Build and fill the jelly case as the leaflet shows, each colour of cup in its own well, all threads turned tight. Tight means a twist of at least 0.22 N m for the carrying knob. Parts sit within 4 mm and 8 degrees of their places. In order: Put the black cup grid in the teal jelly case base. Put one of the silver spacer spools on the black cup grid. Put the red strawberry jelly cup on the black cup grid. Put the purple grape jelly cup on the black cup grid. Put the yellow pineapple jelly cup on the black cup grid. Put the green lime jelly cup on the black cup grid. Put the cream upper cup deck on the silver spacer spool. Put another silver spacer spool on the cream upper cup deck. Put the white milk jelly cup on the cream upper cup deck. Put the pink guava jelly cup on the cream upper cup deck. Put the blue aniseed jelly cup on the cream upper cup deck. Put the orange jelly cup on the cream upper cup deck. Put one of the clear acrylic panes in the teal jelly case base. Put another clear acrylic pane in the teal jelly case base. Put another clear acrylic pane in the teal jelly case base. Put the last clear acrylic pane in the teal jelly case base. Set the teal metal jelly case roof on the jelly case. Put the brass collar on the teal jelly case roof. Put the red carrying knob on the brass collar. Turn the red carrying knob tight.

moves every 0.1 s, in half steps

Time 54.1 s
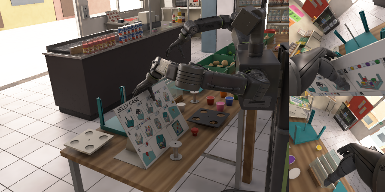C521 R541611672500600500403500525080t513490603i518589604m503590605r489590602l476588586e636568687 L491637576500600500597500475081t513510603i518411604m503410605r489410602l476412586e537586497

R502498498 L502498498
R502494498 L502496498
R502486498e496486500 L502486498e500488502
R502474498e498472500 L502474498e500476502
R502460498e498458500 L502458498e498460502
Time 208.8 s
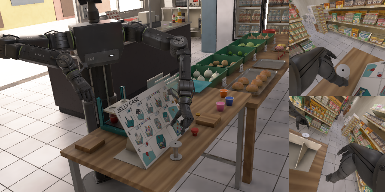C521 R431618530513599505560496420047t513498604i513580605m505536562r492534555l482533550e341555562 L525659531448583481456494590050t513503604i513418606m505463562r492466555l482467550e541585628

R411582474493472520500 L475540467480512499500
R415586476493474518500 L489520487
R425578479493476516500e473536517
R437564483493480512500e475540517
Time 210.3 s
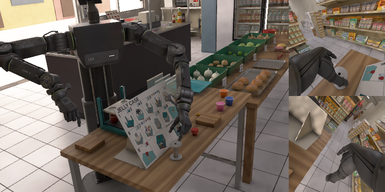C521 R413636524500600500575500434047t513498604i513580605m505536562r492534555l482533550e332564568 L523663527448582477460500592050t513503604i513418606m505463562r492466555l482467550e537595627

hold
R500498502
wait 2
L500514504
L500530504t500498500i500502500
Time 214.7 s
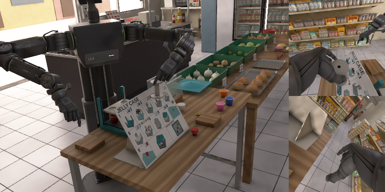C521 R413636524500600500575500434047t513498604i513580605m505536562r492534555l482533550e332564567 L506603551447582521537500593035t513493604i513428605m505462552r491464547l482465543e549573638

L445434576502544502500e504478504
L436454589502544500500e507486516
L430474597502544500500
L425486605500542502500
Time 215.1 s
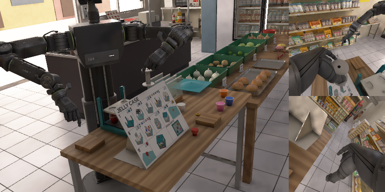C521 R413636524500600500575500434047t513498604i513580605m505536562r492534555l482533550e332564567 L496594566454582534558499581035t513493604i513428605m505462552r491464547l482465543e550570640

L423498609500544502500
L421504609500544502500
L423514607502544502500e502508508
L423526605502542502500e500510504
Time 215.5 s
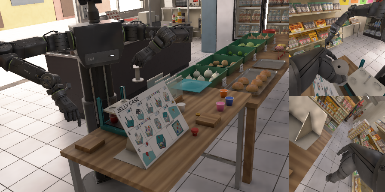C521 R413636524500600500575500434047t513498604i513580605m505536562r492534555l482533550e332564567 L483595584464582544577500564035t513493604i513428605m505462552r491464547l482465543e551571644

L425538603502542502500
L427548601500542502500
L430552597500542502500
L434554589500538500500
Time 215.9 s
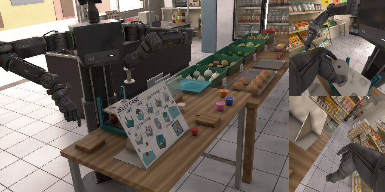C521 R413636524500600500575500434047t513498604i513580605m505536562r492534555l482533550e332564567 L471603601475582552590500544035t513493604i513428605m505462552r491464547l482465543e551575644

L442550580502534500500
L451544570500530500500e487524477
L464532552500522502500e489516481
L479516531
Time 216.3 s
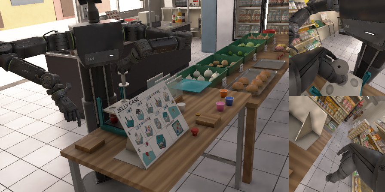C521 R413636524500600500575500434047t513498604i513580605m505536562r492534555l482533550e332564567 L463611614485582556596500526035t513493604i513428605m505462552r491464547l482465543e549579641

hold
L498500506500502500500
hold
hold
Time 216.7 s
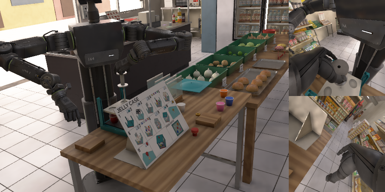C521 R413636524500600500575500434047t513498604i513580605m505536562r492534555l482533550e332564567 L462611615486582556597500524035t513493604i513428605m505462552r491464547l482465543e549580641

hold
hold
L502500502
hold
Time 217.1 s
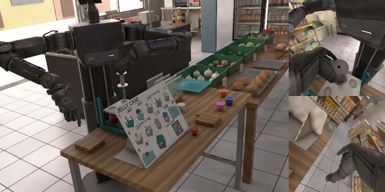C521 R413636524500600500575500434047t513498604i513580605m505536562r492534555l482533550e332564567 L462612615486582556597500524035t513493604i513428605m505462552r491464547l482465543e549580641

hold
hold
L500500502
L502502502
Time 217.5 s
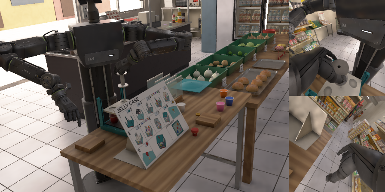C521 R413636524500600500575500434047t513498604i513580605m505536562r492534555l482533550e332564567 L462612615486582556597500524035t513493604i513428605m505462552r491464547l482465543e549580641

L502504502500500498500
L502504502
hold
L500502502
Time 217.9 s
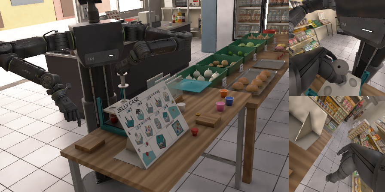C521 R413636524500600500575500434047t513498604i513580605m505536562r492534555l482533550e332564567 L462612615487582556597499524035t513493604i513428605m505462552r491464547l482465543e549580641

L500500502
hold
hold
L500500502
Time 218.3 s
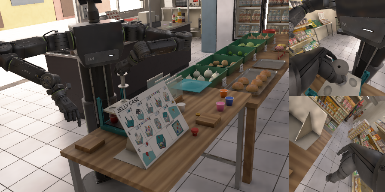C521 R413636524500600500575500434047t513498604i513580605m505536562r492534555l482533550e332564567 L462613615487582556597499524035t513493604i513428605m505462552r491464547l482465543e549580641

L500502502
L500506502
L500508504500500502500
L500510504
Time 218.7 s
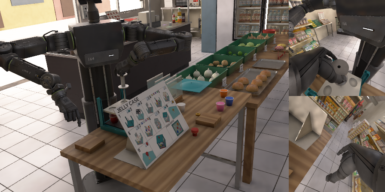C521 R413636524500600500575500434047t513498604i513580605m505536562r492534555l482533550e332564567 L462614615487582556597499524035t513493604i513428605m505462552r491464547l482465543e549580641

L500512504
L500510502
L500508502
L500506502
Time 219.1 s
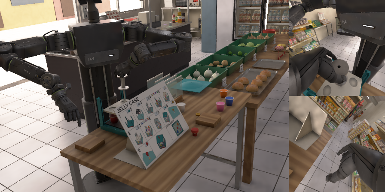C521 R413636524500600500575500434047t513498604i513580605m505536562r492534555l482533550e332564567 L462616615486582556597500524035t513493604i513428605m505462552r491464547l482465543e549582641

hold
hold
hold
L500518502
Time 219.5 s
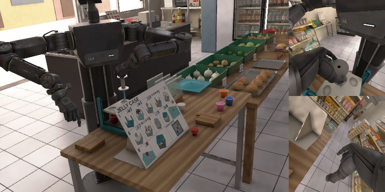C521 R413636524500600500575500434047t513498604i513580605m505536562r492534555l482533550e332564567 L462616615486582556597500524035t513493604i513428605m505462552r491464547l482465543e549582641

L500540502
L500564504
L500578504
L500586504e490534502
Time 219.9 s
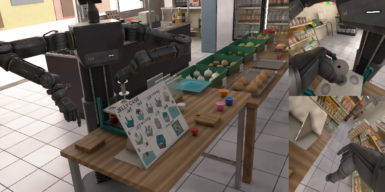C521 R413636524500600500575500434047t513498604i513580605m505536562r492534555l482533550e332564567 L462626615486581556597500524035t513493604i513428605m505462552r491464547l482465543e548586642

L500588504e490530500
L500580504e490528500
L500566504e490526500
L502546502e492522502
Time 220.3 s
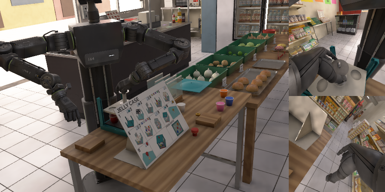C521 R413636524500600500575500434047t513498604i513580605m505536562r492534555l482533550e332564567 L462640615486581557597500524035t513493604i513428605m505462552r491464547l482465543e546592642

L502530502
hold
hold
hold
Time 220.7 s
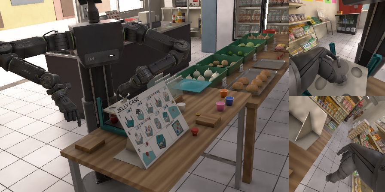C521 R413636524500600500575500434047t513498604i513580605m505536562r492534555l482533550e332564567 L462644615486581556597500524035t513493604i513428605m505462552r491464547l482465543e545594642

R500472502 Lt500493500i500507500
R500442502 L500498502t500498500i500502500
R500410502 L500496504t500501500i500499500
R500392504 L500494504t500501500i500499500
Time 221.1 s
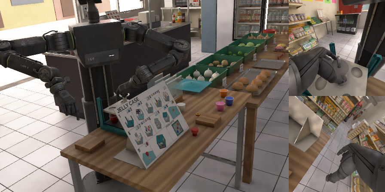C521 R413626524500600500575500434047t513498604i513580605m505536562r492534555l482533550e330562569 L462643615486582556597500524037t513495604i513427605m505462552r491464547l482465543e545594642

R500380504 L500482504t500502500i500498500
R500378502 L500470502t500502500i500498500
R500390502 L508450498498498498500t500505500i500495500m500500502r500501501l500500501
R500410504e502472504 L520436493498492496500t500507500i500493500m500501505
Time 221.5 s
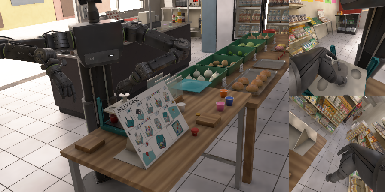C521 R413606524501600500575499434047t513498604i513580605m505536562r492534555l482533550e328558572 L463638615486582556597499525043t513498604i513423605m505462553r491465547l481465543e546592643

R500442504 L539422484494482494500t500506500m500502506r500500504l501502504
L555414476492474490500m500501506r500501504l500501503
L569408469489468487500m500500505r500501506l501501505
L578404467489464485500
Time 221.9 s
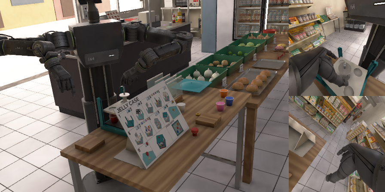C521 R413601524501600500575500434047t513498604i513580605m505536562r492534555l482533550e328555572 L472623610483586549592495540049t513503604i513419605m505464561r491466553l482467548e551582649

L580404463489462485500r500500504l501501502e523432559
L580406463489462483500m500500501l500500501
R500498502 L584412462489462483500l500500501
L588422460487462483500
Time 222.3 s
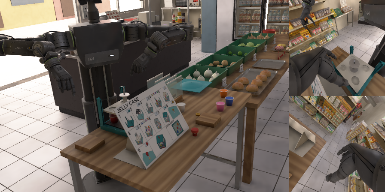C521 R413601524501600500575500434047t513498604i513580605m505536562r492534555l482533550e328555572 L487607603481590538579491560049t513503604i513419605m505464562r491466556l482467550e554572659

L594442456487462483500
L602462452487462483500
L608480449487460483500
L612492447487460483500
